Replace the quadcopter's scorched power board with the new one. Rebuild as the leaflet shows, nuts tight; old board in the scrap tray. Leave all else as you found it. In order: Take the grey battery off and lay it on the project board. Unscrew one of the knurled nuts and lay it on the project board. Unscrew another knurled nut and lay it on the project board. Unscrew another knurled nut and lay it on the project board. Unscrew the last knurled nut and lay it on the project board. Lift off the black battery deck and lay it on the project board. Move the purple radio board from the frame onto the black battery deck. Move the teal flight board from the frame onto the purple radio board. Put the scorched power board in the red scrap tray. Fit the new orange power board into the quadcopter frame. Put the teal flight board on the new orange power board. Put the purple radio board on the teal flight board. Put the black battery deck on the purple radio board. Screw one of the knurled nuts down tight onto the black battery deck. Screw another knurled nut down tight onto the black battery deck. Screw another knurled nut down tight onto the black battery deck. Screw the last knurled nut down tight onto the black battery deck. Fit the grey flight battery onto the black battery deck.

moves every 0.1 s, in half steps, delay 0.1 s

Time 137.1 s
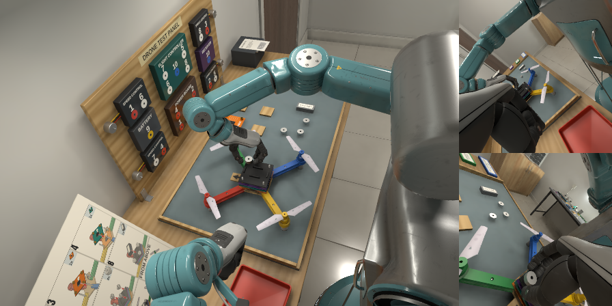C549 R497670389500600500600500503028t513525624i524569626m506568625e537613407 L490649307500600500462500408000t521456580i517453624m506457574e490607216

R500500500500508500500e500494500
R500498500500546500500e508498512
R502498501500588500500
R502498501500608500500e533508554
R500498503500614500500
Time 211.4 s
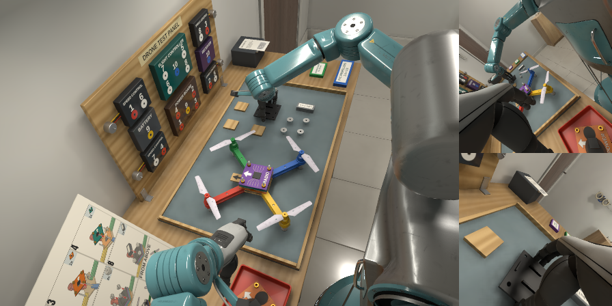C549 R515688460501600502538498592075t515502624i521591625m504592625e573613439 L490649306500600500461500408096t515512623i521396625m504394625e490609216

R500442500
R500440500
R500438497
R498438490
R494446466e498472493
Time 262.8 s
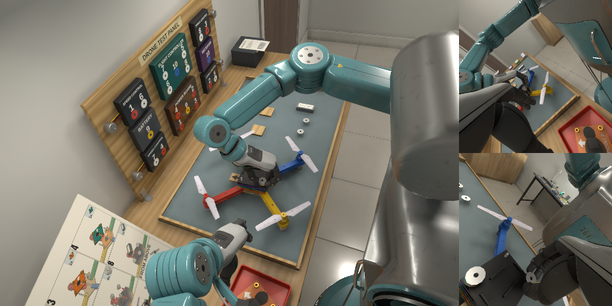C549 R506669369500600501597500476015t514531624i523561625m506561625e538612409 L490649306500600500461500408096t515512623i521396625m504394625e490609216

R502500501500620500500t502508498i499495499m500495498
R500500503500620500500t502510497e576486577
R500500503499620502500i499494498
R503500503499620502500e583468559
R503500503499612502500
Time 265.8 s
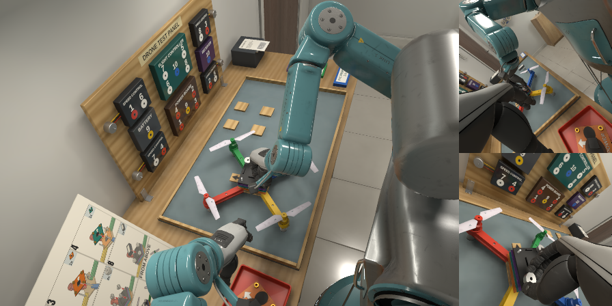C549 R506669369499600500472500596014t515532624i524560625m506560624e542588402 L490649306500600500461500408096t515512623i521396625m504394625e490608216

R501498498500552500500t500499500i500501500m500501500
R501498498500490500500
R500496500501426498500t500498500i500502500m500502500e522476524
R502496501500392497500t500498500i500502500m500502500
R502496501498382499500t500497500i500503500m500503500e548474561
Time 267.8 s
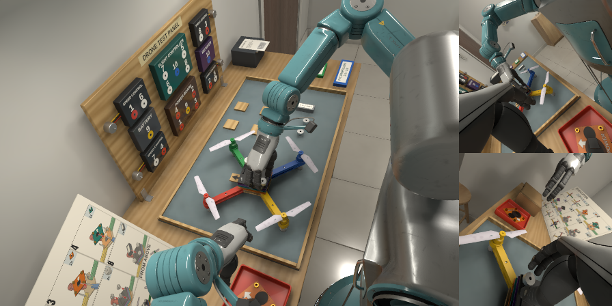C549 R506668369500600501441501419030t515524624i524569625m507569625e570597434 L490649306500600500461500408096t515512623i521396625m504394625e490609216

R500502503500398500500
R498502499500388500500
R497500497502382501500e418520439
R500500497502378501500t500501500i500498500m500499500
R500502497503378500500t500505500i500495500m500496500e417502418
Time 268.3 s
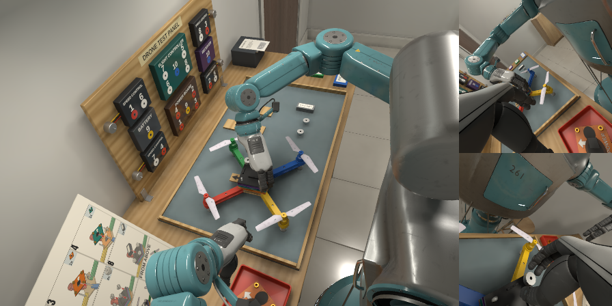C549 R506669370500600500532500405030t515524624i524569625m507569625e555617429 L490649306500600500461500408096t515512623i521396625m504394625e490609216

R498504499503380500500
R497504500504380501500i500495500m500496500e440480419
R498502499504382501500t500504500i500495500m500496500
R498500499504416501500m500496500
R498500499503464500500t500503500m500496500
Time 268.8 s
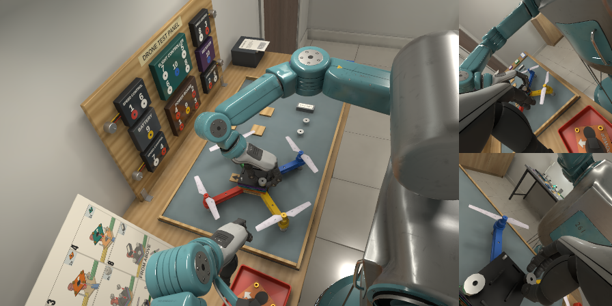C549 R506669369500600499600500494018t515530624i524562625m506563625e536616407 L490649306500600500461500408096t515512623i521396625m504394625e490609216

R499500502502526501500t500502499m500501500e507494511
R500500503502584501500t501506498i499497499m500499499
R500500503502612501500t501511497i499495498m500497498e541504566
R500502503500618500500m500495498
R502500501500620500500i499494498m500494498e568496581
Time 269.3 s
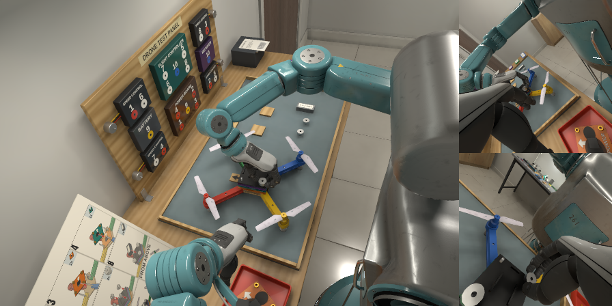C549 R506669369500600501583501444014t515532624i524561625m507563625e544617418 L490649306500600500461500408096t515512623i521396625m504394625e490609216

R502500501499620502500
R502500501500620503500e583486572
R500500503499620502500t502509497e585472561
R500500503499608502500
R502500501499594502500
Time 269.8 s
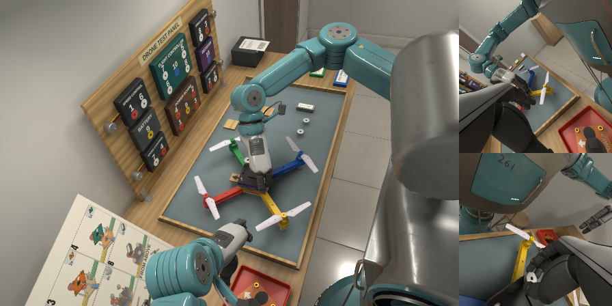C549 R506669370500600501487501401014t515533624i524560625m507562625e565611435 L490649306500600500461500408096t515512623i521396625m504394625e490608216

R500500500499586502500e542444512
R500500500499578502500 Le500504500
R503500500500568500500
R503500500500566500500e505478497 Le498504499
R504500498500570500500e499526507
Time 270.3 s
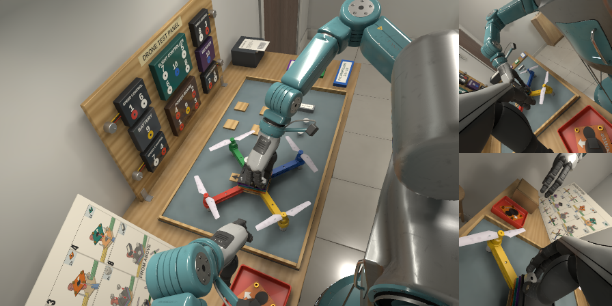C549 R506669370500600501428501430014t515533623i524560625m507562625e571600436 L490649306500600500461500408096t515512623i521396625m504394625e490609216

R503500500500582500500e482548503
R500500500500592500500
R498500499502602501500
R498500499502612501500
R498500499500618503500e405492423
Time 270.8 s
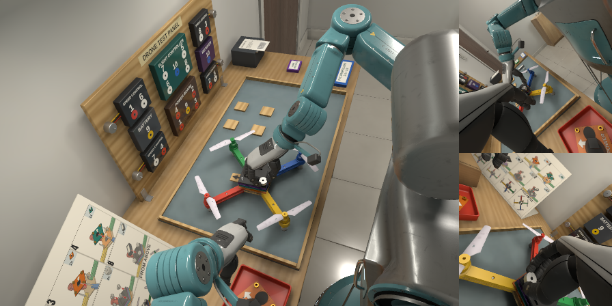C549 R507670369501600500401501512014t515532623i524560625m507562625e559605430 L490649306500600500461500408096t515512623i521396625m504394625e490608216

R498500499502620501500
R500500497501620498500e420468399
R500500497501620498500t503510498m499495498e437456401
R500498497503622500500e452460405
R500500497501618498500t503508498i499496499m499496498e465464414
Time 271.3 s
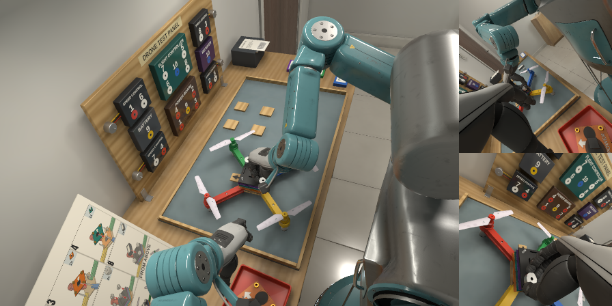C549 R506670369500600500456500590014t514532623i524560625m507562624e542600411 L490649306500600500461500408096t515512623i521396625m504394625e490608216

R500498497500584500500t501503499i500498499m500498499e482470441
R500498497500544500500t499499500i500500499m501500500
R501498498t499498500i500501500m501501500
R501498498501504498500t500498500i500502500m501502500
Rt500498500i500502500m500502500
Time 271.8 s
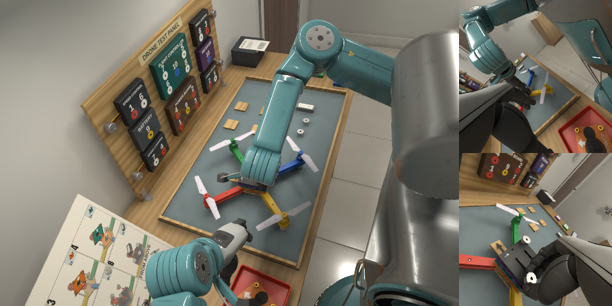C549 R506669369500600500518500598017t514531624i524562625m507563625e538594399 L490649306500600500461500408096t515512623i521396625m504394625e490608216

Rt500495500i500505500m500505500
Ri499507500m500505500
Rt501496500
hold
R500500500500472500500i500501500
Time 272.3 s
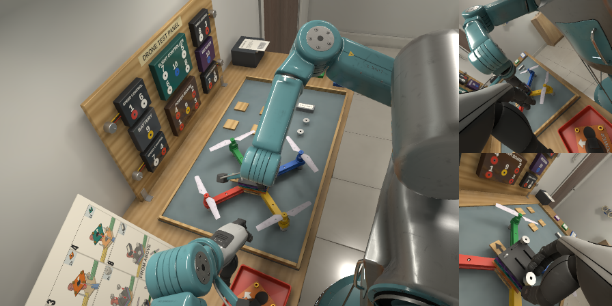C549 R506669369500600501518499598028t514526624i524568625m507569625e537594398 L490649306500600500461500408096t515512623i521396625m504394625e490608216

R500498500500426500500
R502496501500396500500e533472541
R502496501498388499500
R502498501498388499500e553484568
R502500501500388500500
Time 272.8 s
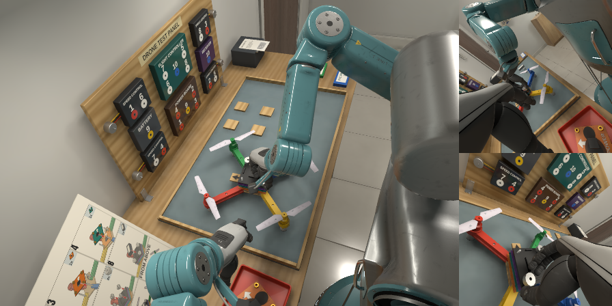C549 R506669369500600500452500588029t515525624i524570625m507569625e544590407 L490649306500600500461500408096t515512623i521396625m504394625e490609216

R503500500500388500500e571504583
R502500501500388500500
R500500503500392500500e580514572
R500500503500400500500
R497500503498410499500e549492525
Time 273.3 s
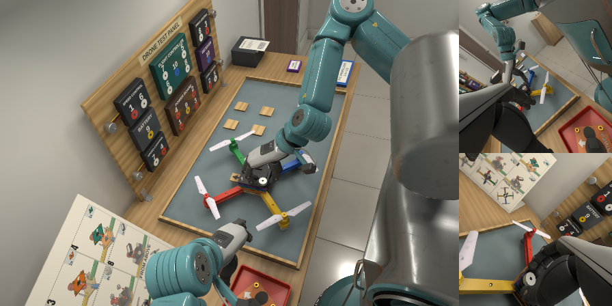C549 R507669369500600501400500503029t515525624i524570625m507569625e563591427 L490649306500600500461500408096t515512623i521396625m504394625e490609216

R497500503498426499500e530474504
R497498500500440500500
R497498500500446500500e503498500
R496500502500446500500t500501500i500498500m500498500e504542524
R497502500499440502500t500503500i500493500m500496500e499586538
